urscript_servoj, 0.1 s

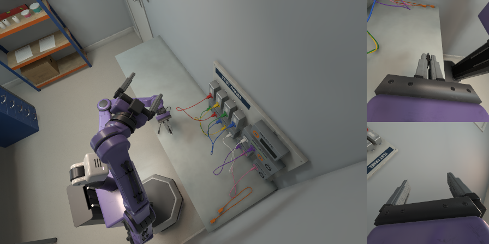R joints 157 1 104 31 89 82 -148, 406 62 784, 71 69 -16, -43 60 68, 94. L joints 91 82 86 111 124 79 -100, 437 214 130, -5 -85 -52, -100 6 0, 10. Torso joints 689. Base. Camera 388 -331 1235, 12 44 -89, 87 -48 -12
servoj([2.7451, 0.0136, 1.8186, 0.5438, 1.5611, 1.4303, -2.5827]) # right
rq_move(0) # right
servoj([1.5945, 1.4254, 1.5022, 1.9351, 2.1601, 1.3790, -1.7532]) # left
rq_move(227) # left
set_torso([0.689])
set_base([0.000, 0.000, 0.0000])

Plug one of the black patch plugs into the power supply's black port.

servoj([2.7455, 0.0114, 1.8186, 0.5415, 1.5611, 1.4303, -2.5828]) # right
servoj([1.6713, 1.4050, 1.5306, 2.1083, 2.1069, 0.9643, -1.1664]) # left
rq_move(255) # left
